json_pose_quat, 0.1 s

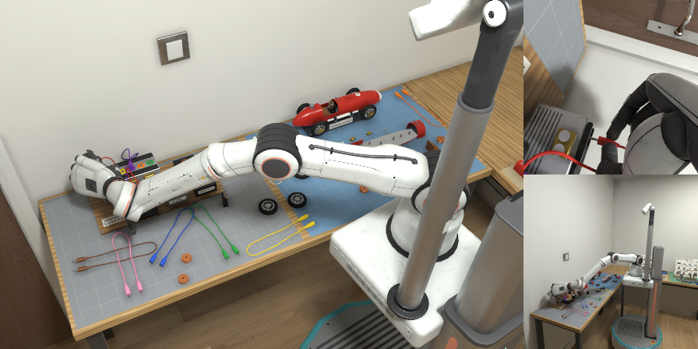R 769 555 116, 80 -47 -38, 53 85 5, 0, tips 25 52 155, 26 79 157, 9 64 89, -14 61 79, -32 60 72. Base. Camera -434 764 1269, 58 -36 -73, -54 -84 -1
{"arm": {"position": [0.769, 0.555, 0.116], "rotation": [0.541, 0.243, 0.795, -0.132], "gripper": 0.000, "thumb": [0.025, 0.052, 0.155], "index": [0.026, 0.079, 0.157], "middle": [0.009, 0.064, 0.089], "ring": [-0.014, 0.061, 0.079], "little": [-0.032, 0.060, 0.072]}, "base": [0.000, 0.000, 0.000]}

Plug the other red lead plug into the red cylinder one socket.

{"arm": {"position": [0.769, 0.556, 0.108], "rotation": [0.540, 0.242, 0.795, -0.131], "thumb": [0.025, 0.058, 0.153], "index": [0.027, 0.073, 0.155], "middle": [0.009, 0.064, 0.090], "little": [-0.031, 0.060, 0.072]}}
